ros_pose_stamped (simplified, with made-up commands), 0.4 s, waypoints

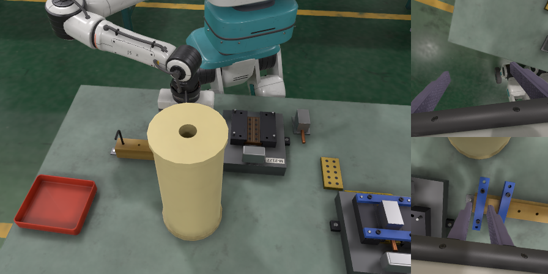R 376 -322 72, 0 0 -100, -41 -91 0, 32. L 398 362 294, 0 0 -100, 0 -100 0, 128. Base. Camera 952 -484 790, -61 22 -76, 34 94 0
right_pose: {position: {x: 0.3765, y: -0.3215, z: 0.0719}, orientation: {x: -0.977, y: 0.212, z: 0.001, w: 0.000}}
right_gripper: {position: 0.0323}
left_pose: {position: {x: 0.3977, y: 0.3624, z: 0.2935}, orientation: {x: 1.000, y: 0.001, z: 0.000, w: 0.000}}
left_gripper: {position: 0.1280}
base: {forward: 0.0000, left: 0.0000, turn_left: 0.000}

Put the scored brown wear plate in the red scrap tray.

right_pose: {position: {x: 0.3631, y: -0.2509, z: 0.1002}, orientation: {x: -0.996, y: -0.087, z: 0.000, w: 0.001}}
right_gripper: {position: 0.0781}
left_pose: {position: {x: 0.3977, y: 0.3625, z: 0.2935}, orientation: {x: 1.000, y: 0.001, z: 0.000, w: 0.000}}
base: {forward: 0.0002, left: -0.0001, turn_left: 0.000}
